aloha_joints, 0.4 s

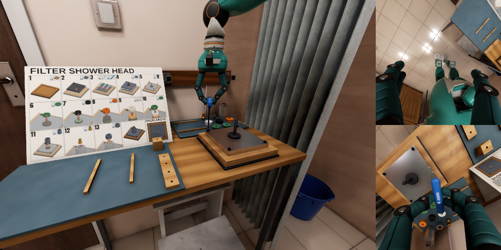R joints -31 121 27 99 116 -67 -12, 390 -476 161, 0 2 -100, 90 43 1, 10, tips 0 -14 145, 12 12 146, -12 15 146. L joints 122 78 -66 115 -53 101 -16, 342 184 389, 0 -7 -100, 4 -100 7, 126, tips 0 75 145, 12 -74 147, -12 -74 147. Torso joints 465. Base. Head -52 22. Camera 165 -73 252, 58 -73 -37, -78 -62 0
[2.122, 1.368, -1.160, 2.014, -0.922, 1.766, -0.287, 1.00, 0.000, 0.075, 0.145, 0.012, -0.074, 0.147, -0.012, -0.074, 0.147, -0.535, 2.113, 0.466, 1.730, 2.022, -1.163, -0.213, 0.08, 0.000, -0.014, 0.145, 0.012, 0.012, 0.146, -0.012, 0.015, 0.146, 0.465, 0.000, 0.000, 0.000, -0.900, 0.383]

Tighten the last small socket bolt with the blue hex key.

[2.121, 1.368, -1.160, 2.014, -0.922, 1.766, -0.287, 1.00, 0.000, 0.075, 0.145, 0.012, -0.074, 0.147, -0.012, -0.074, 0.147, -0.553, 2.075, 0.512, 1.744, 1.982, -1.192, -1.145, 0.00, 0.000, 0.006, 0.136, 0.012, 0.000, 0.141, -0.012, -0.005, 0.137, 0.465, 0.000, 0.000, 0.000, -0.899, 0.383]
